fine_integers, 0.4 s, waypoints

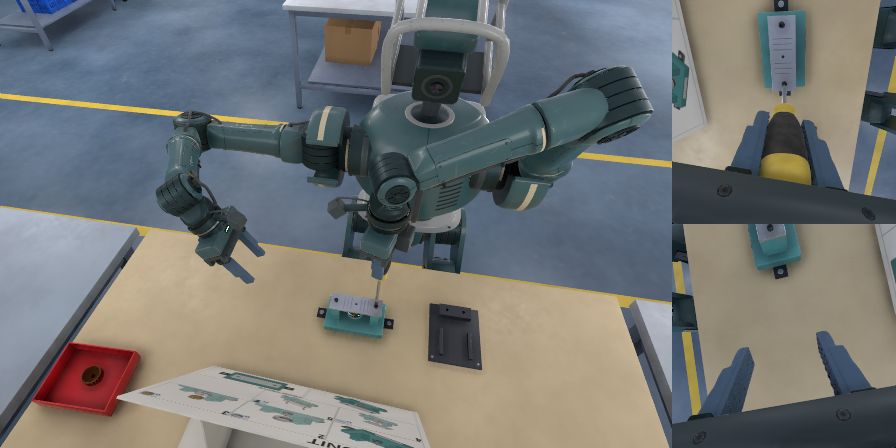R 322 -320 144, 0 50 -86, 100 0 1, 60. L 330 -57 216, 0 1 -100, -96 27 1, 29. Base. Camera 758 -59 790, -66 -13 -74, -18 98 -1
32176,-32021,14419,-19215,-19316,-5263,5956,32986,-5689,21639,-18977,25024,118,2876,0,0,0

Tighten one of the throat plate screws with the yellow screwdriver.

32167,-32004,14413,-19215,-19316,-5268,5956,32993,-5703,21497,-20865,23472,113,0,1,1,0
